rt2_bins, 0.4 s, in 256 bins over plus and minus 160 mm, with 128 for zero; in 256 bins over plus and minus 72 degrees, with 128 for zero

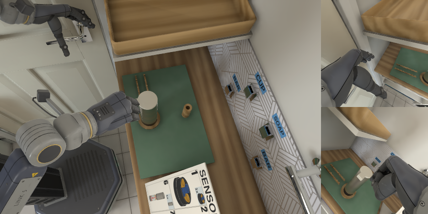R 419 -32 224, 37 11 -92, 89 24 39, 0, tips 21 44 80, 17 47 124, 6 44 74, -10 40 66, -22 39 60. L 353 226 243, 27 -34 -90, -77 -63 1, 96, tips 15 12 123, 21 -106 124, 4 -106 125, -13 -107 122, -28 -104 102. Base. Camera 410 -261 786, 15 34 -93, 93 -36 2

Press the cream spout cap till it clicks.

0 79 109 134 135 100 134 255 128 128 128 128 127 128 128 128 128 128 128 128 128 128 128 128 128 128 128 128 128 0 128 128 128 128 128 128 128 128 128 128 128 128 128 128 128 128 128 128
